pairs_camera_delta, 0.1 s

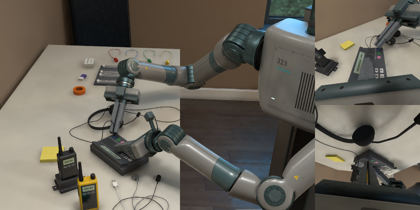R -159 92 1527, -19 91 -36, 98 13 -18, 5. L -136 149 1457, -69 18 70, 60 -38 70, 0. Camera 906, 2 -87 -50

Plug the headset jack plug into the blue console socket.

R: position x=+0 y=+12 z=+7 rotation rx=+0.1 ry=+0.2 rz=-0.1 grip=-5 | L: position x=+0 y=+8 z=+3 rotation rx=-0.6 ry=+0.4 rz=-0.9 grip=+1
